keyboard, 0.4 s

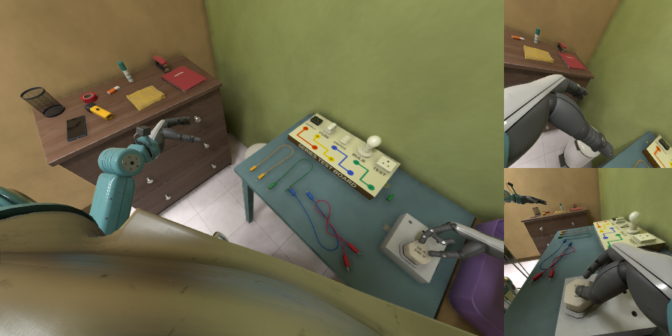R 510 530 70, -72 65 -23, -32 -1 95, 9, tips 16 30 123, 16 64 124, 7 44 66. L -198 398 405, 81 39 44, 51 -9 -86, 96, tips 15 12 123, 21 -106 124, 4 -106 125. Base. Camera 617, 0 84 54, 100 0 0

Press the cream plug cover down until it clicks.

R> d4 r48 w21 z19 thumb 0 -12 1 index 0 12 1 middle 0 0 3
